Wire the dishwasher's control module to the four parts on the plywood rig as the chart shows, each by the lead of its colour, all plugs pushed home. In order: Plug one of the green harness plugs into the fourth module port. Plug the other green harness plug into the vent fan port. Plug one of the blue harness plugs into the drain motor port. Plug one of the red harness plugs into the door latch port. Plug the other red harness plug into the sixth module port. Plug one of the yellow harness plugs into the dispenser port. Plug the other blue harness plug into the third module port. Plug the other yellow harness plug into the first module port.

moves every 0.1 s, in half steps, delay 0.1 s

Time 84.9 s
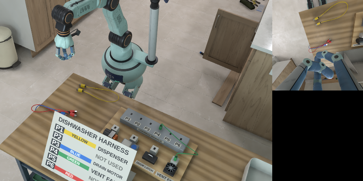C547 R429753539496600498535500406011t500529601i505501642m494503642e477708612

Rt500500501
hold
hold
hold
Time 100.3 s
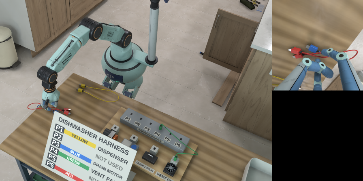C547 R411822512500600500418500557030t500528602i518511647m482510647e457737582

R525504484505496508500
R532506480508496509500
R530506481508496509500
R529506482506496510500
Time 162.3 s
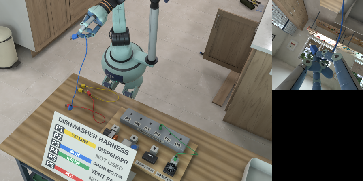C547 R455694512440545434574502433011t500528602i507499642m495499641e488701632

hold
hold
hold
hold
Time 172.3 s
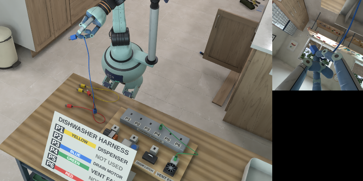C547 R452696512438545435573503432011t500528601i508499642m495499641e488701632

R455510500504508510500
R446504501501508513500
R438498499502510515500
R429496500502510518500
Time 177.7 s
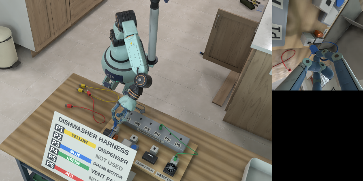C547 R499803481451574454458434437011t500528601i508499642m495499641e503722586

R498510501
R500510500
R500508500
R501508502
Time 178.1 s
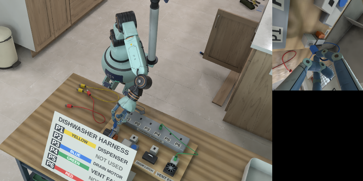C547 R499805481451575455458435437011t500528602i508499642m495500641e504723585

R501508502
R503508501
hold
R500506500
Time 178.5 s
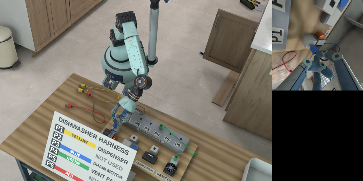C547 R499806482451575455458434437011t500528601i508500642m495500641e504723584

hold
hold
hold
hold
R500510500
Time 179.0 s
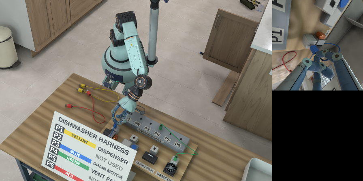C547 R499806482451574455458434437011t500528602i508500642m495500641e504723584

R501514502
R501518502
R504522502
R504526502
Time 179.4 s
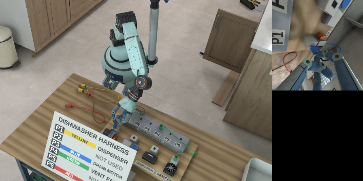C547 R499808482451574454458434437012t500528601i508501642m495502641e504723584

R504530502
R502528503t500500501
R502532503
R501532502
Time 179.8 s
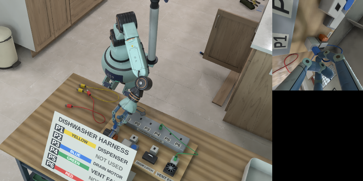C547 R500810483451574454458433438015t500528602i508506643m494507642e504724584

R499528498
R496514493
R492500491
R493494493
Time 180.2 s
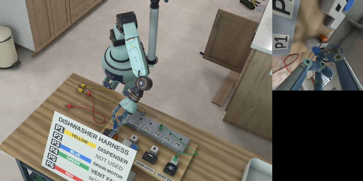C547 R500809483451574454458434438015t500528602i507506642m494506642e505724584

R494492494t500500499i480494487m520493487
R496494498i480497487m520496487
Rm520498488
R500496500t500500501i479500488
Ri479500487
hold
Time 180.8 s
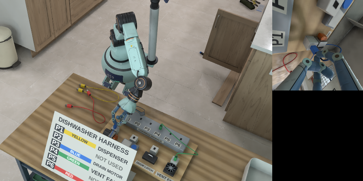C547 R499808482451575455458435437011t500528602i508500642m495501641e504724584

hold
Ri510506500m488507502
Rt500500499i509505499m490506500
Rt500500498i509505499m491505499
Ri508506503m491506503
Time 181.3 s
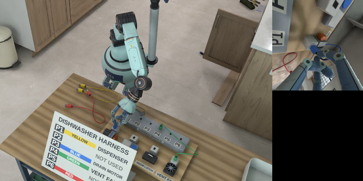C547 R499808482451575455458435437018t500528602i512503640m490504642e504724584

Ri502504505m496503505
Rt500500501i498502504m499502504
Ri497501503m502500502
Rm502500501
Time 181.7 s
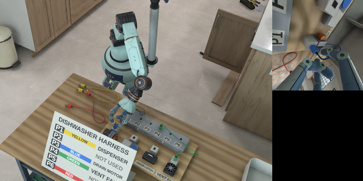C547 R499808482451575455458435437029t500528601i518508645m483509645e504724584

Rt500500501
Ri499500501
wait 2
R514470522497498499500
R519444545497492499500
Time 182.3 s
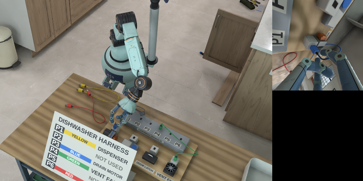C547 R499808482451575455458435437026t500528602i515508647m485509646e504724584

R481446559510484508500
R435470562525478522500
R415490553538468530500
R417498545547460537500
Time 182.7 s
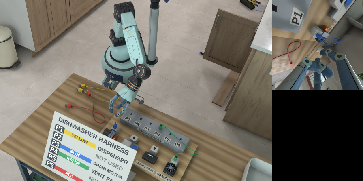C547 R495798493451574455470437429026t500528603i515508647m485509646e500715596

R424500541551456536500
R431500536553454535500
R434500534554452533500
R438500532552454531500
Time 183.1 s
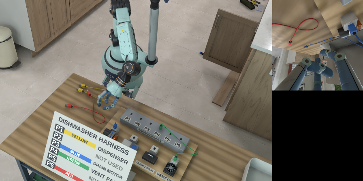C547 R478798503444575464512465407026t500528602i515508647m485509646e495712600

R438502532554454530500
R439502531558452528500
R440506533558452525500
R439510534559454522500
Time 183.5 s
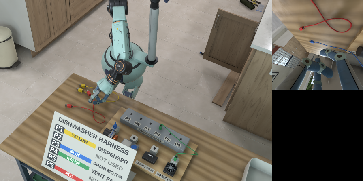C547 R464798510439575474548509413026t500528603i515508647m485509646e492711602

R436516533562456520500
R438524532563458517500
R443540529562458513500
R451556524562462508500
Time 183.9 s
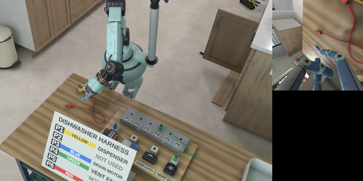C547 R450802518435575487568551448026t500528603i515508647m485509646e489712601

R460570516555470505500
R469574510543480501500
R480566506526490500500
R488552503513498501500
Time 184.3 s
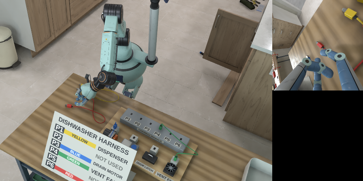C547 R441816522433575502574566488026t500528602i515508647m485509646e486718591

R496530500506500501500
hold
hold
hold
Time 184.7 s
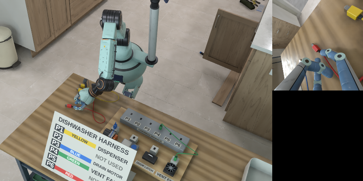C547 R439823522433574506574567493026t500528603i515508647m485509646e485722586

R500500500
hold
hold
R493506500501504497500
R487510501500506496500
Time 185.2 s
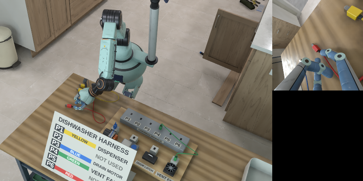C547 R439823522433574506574567493026t500528602i515508647m485509646e485722586

R484514501500506496500
R484512501501506497500
R490512499
R497514499
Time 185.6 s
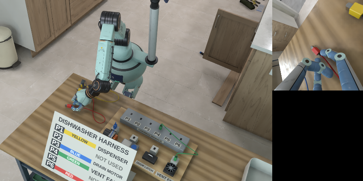C547 R436826523436576509575565490026t500528603i515508647m485509646e483724584

R500512500
R500508500
hold
hold
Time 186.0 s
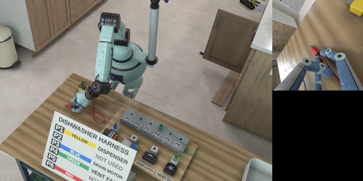C547 R436828522435576509575565490025t500528603i515508647m485508646e483725583

Ri501501500m500501501
Ri501502500
Ri491496499m505498501
Ri481490488m504498500
Ri481489488m519489488
Ri482489487m518490488
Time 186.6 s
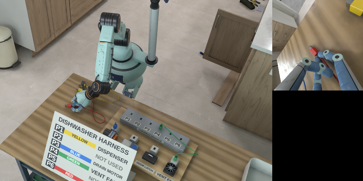C547 R436828522436576509575565490016t500528602i505503642m488506647e483725583

Ri483491485
Ri481495486m516496491
Rm517498491
Ri482499487
